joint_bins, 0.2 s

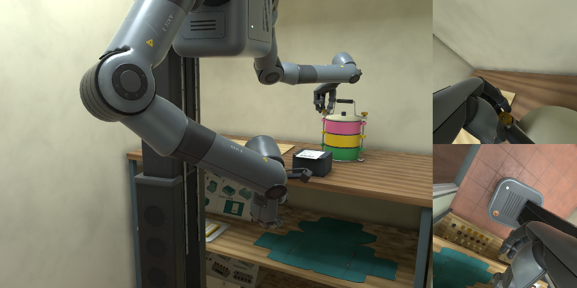R joints -14 45 -51 106 -127 42 -45, 190 -6 886, 14 92 -36, -29 -31 -91, 35, tips 17 21 124, 26 72 125, 6 73 124, -15 73 121. L joints -9 43 30 74 5 -97 99, 224 768 1044, -1 -1 -100, 73 -69 0, 19, tips 17 -30 123, 25 -64 124, 6 -66 124, -13 -40 66. Torso joints 883. Base. Camera 356 -883 1244, -35 91 -21, 93 36 -1

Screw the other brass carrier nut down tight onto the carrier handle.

128 128 128 128 128 128 128 92 128 128 128 128 128 128 128 128 128 128 128 128 96 123 132 161 141 168 78 5 128 122 126 127 131 127 128 131 126 128 128 127 128 128 128 128
